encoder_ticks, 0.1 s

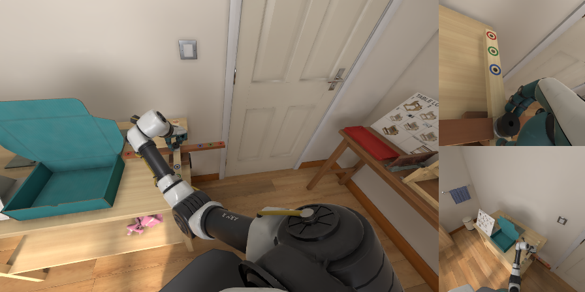R joints 43 -8 74 -39 -95 55, 601 -253 106, 0 1 -100, 49 -87 -1, 39, tips 15 20 124, 23 74 126, 6 73 126, -10 41 64, -22 40 58. Torso joints 319. Base. Head -40 42. Camera 83 -56 622, 53 -48 -70, -64 -77 4
2539,1952,2891,1601,970,2671,39,15,20,124,23,74,126,6,73,126,-10,41,64,-22,40,58,319,0,0,2048,1594,2526

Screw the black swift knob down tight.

2481,1999,3032,1794,1040,2350,39,15,19,124,23,74,126,6,73,126,-10,41,65,-21,40,59,319,0,0,2048,1595,2526
